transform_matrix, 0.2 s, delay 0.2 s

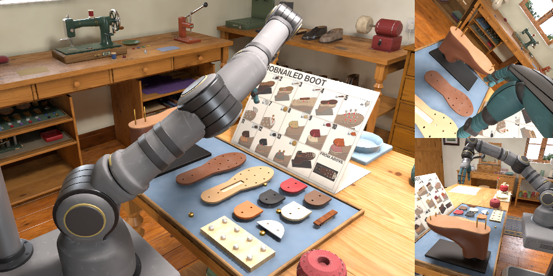R 528 107 281, 0 0 -100, 1 100 0, 81, tips 13 -10 103, 18 89 104, 3 90 105. Base. Camera -140 -553 609, 58 69 -43, 76 -64 -1
matrix: -1.000 0.006 -0.001 0.528 0.006 1.000 -0.005 0.107 0.001 -0.005 -1.000 0.281; gripper: 0.081; thumb: 0.013 -0.010 0.103; index: 0.018 0.089 0.104; middle: 0.003 0.090 0.105
base: 0.000 0.000 0.000

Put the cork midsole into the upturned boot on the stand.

matrix: -1.000 0.006 0.001 0.529 0.006 1.000 -0.001 0.106 -0.001 -0.001 -1.000 0.241; gripper: 0.074; thumb: 0.013 -0.004 0.105; index: 0.018 0.084 0.106; middle: 0.003 0.087 0.106
